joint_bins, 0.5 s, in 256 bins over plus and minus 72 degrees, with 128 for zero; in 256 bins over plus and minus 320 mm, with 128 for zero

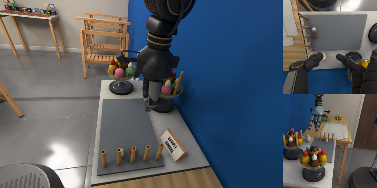R joints 25 37 15 103 -10 40 -74, 711 -139 199, 2 5 -100, 35 93 5, 40, tips 0 -33 176, 30 125 157, 0 31 178, -30 125 157. Torso joints 561. Camera 508 -415 462, 44 68 -59, 88 -46 12

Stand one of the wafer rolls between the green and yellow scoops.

141 139 128 118 126 128 113 68 128 128 128 128 128 128 128 128 128 128 128 128 128
